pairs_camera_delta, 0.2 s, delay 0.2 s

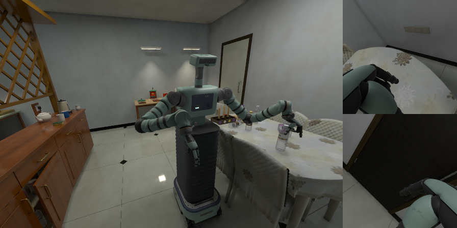R 103 211 612, 4 95 32, 30 29 -91, 81, tips 13 -10 103, 18 89 104, 3 90 105. L 815 139 842, -17 98 9, -98 -17 5, 60, tips 13 11 103, 13 -88 104, 5 -36 62. Base. Camera 675, -4 -95 -31

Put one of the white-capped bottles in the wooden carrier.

R: position x=+0 y=+0 z=+0 rotation rx=+0.0 ry=+0.0 rz=+0.1 thumb thumb_x=+0 thumb_y=+0 thumb_z=+0 | L: position x=+96 y=-70 z=+124 rotation rx=-2.7 ry=-19.9 rz=-16.8 thumb thumb_x=+0 thumb_y=+0 thumb_z=+0 index index_x=+1 index_y=-1 index_z=+0 middle middle_x=+0 middle_y=+0 middle_z=+0 | base forward=+0 left=+0 turn_left=+0.0
